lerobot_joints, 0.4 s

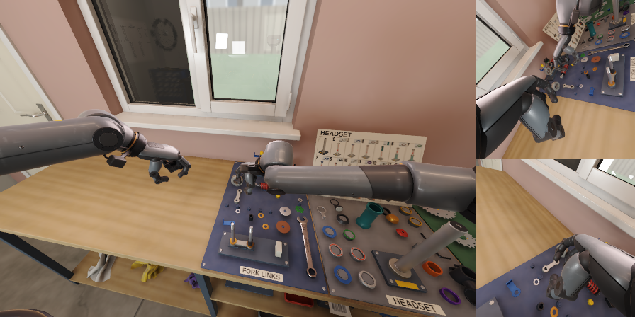R joints 88 52 -88 114 64 -46 72, 552 57 140, -15 20 -97, 90 43 -5, 16, tips 17 24 108, 26 68 109, 6 44 75, -13 40 67. L joints 50 116 -41 134 120 -45 -8, 469 266 232, 0 -1 -100, -73 68 -1, 13, tips 17 -25 108, 26 -67 109, 6 -44 75, -13 -40 67. Torso joints 603. Base. Camera 137 13 568, 81 12 -58, 15 -99 0
{"right_j1.pos": 87.8, "right_j2.pos": 52.1, "right_j3.pos": -88.1, "right_j4.pos": 114.0, "right_j5.pos": 64.3, "right_j6.pos": -46.1, "right_j7.pos": 72.4, "right_grip.pos": 16, "right_thumb_x.pos": 17.1, "right_thumb_y.pos": 23.9, "right_thumb_z.pos": 107.6, "right_index_x.pos": 25.9, "right_index_y.pos": 68.5, "right_index_z.pos": 109.5, "right_middle_x.pos": 5.6, "right_middle_y.pos": 43.7, "right_middle_z.pos": 74.7, "right_ring_x.pos": -13.1, "right_ring_y.pos": 40.1, "right_ring_z.pos": 66.5, "left_j1.pos": 50.5, "left_j2.pos": 116.0, "left_j3.pos": -41.2, "left_j4.pos": 133.9, "left_j5.pos": 119.5, "left_j6.pos": -45.3, "left_j7.pos": -8.1, "left_grip.pos": 14, "left_thumb_x.pos": 17.0, "left_thumb_y.pos": -25.4, "left_thumb_z.pos": 108.0, "left_index_x.pos": 25.8, "left_index_y.pos": -66.7, "left_index_z.pos": 109.3, "left_middle_x.pos": 5.6, "left_middle_y.pos": -43.6, "left_middle_z.pos": 75.0, "left_ring_x.pos": -13.1, "left_ring_y.pos": -40.3, "left_ring_z.pos": 66.6, "t1.pos": 602.5, "forward.pos": 0.0, "left.pos": 0.0, "turn_left.pos": 0.0}

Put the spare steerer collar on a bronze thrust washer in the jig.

{"right_j1.pos": 87.7, "right_j2.pos": 36.9, "right_j3.pos": -90.3, "right_j4.pos": 94.3, "right_j5.pos": 57.4, "right_j6.pos": -53.0, "right_j7.pos": 86.5, "right_grip.pos": 16, "right_thumb_x.pos": 17.2, "right_thumb_y.pos": 23.7, "right_thumb_z.pos": 107.6, "right_index_x.pos": 25.6, "right_index_y.pos": 68.5, "right_index_z.pos": 109.4, "right_middle_x.pos": 5.6, "right_middle_y.pos": 43.5, "right_middle_z.pos": 74.3, "right_ring_x.pos": -13.2, "right_ring_y.pos": 40.0, "right_ring_z.pos": 66.5, "left_j1.pos": 50.3, "left_j2.pos": 115.9, "left_j3.pos": -41.3, "left_j4.pos": 134.0, "left_j5.pos": 119.4, "left_j6.pos": -45.0, "left_j7.pos": -8.2, "left_grip.pos": 14, "left_thumb_x.pos": 16.9, "left_thumb_y.pos": -25.5, "left_thumb_z.pos": 108.0, "left_index_x.pos": 25.8, "left_index_y.pos": -66.7, "left_index_z.pos": 109.4, "left_middle_x.pos": 5.6, "left_middle_y.pos": -44.3, "left_middle_z.pos": 74.8, "left_ring_x.pos": -13.1, "left_ring_y.pos": -40.2, "left_ring_z.pos": 66.7, "t1.pos": 604.3, "forward.pos": 0.0, "left.pos": 0.0, "turn_left.pos": 0.0}
